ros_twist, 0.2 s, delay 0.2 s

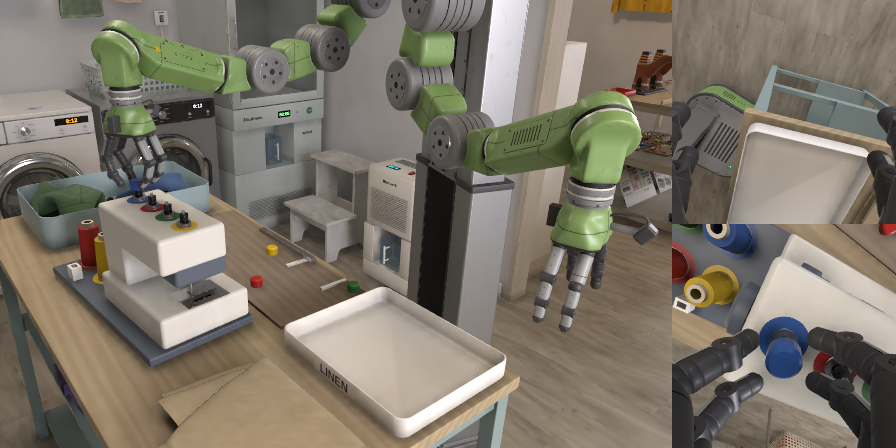R 632 9 1050, 0 0 -100, -80 60 0, 33, tips 18 -24 146, 18 24 146, -18 24 147, -18 -24 147. L 47 587 997, 0 0 -100, 84 55 0, 126, tips 18 74 147, 18 -74 147, -18 -74 147, -18 74 147. Base. Camera 619 1169 1422, -31 -87 -39, -94 33 1

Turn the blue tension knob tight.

right_twist: {linear: {x: -0.014, y: 0.018, z: -0.001}, angular: {x: -0.01, y: 0.02, z: 2.21}}
right_gripper: {position: 0.032}
right_thumb: {thumb_x: 0.000, thumb_y: 0.000, thumb_z: 0.000}
right_index: {index_x: 0.000, index_y: 0.000, index_z: 0.000}
right_middle: {middle_x: 0.000, middle_y: 0.000, middle_z: 0.000}
right_ring: {ring_x: 0.000, ring_y: 0.000, ring_z: 0.000}
left_twist: {linear: {x: 0.000, y: 0.000, z: 0.000}, angular: {x: 0.00, y: 0.00, z: 0.00}}
left_gripper: {position: 0.126}
left_thumb: {thumb_x: 0.000, thumb_y: 0.000, thumb_z: 0.000}
left_index: {index_x: 0.000, index_y: 0.000, index_z: 0.000}
left_middle: {middle_x: 0.000, middle_y: 0.000, middle_z: 0.000}
left_ring: {ring_x: 0.000, ring_y: 0.000, ring_z: 0.000}
cmd_vel: {linear: {x: 0.000, y: 0.000}, angular: {z: 0.00}}
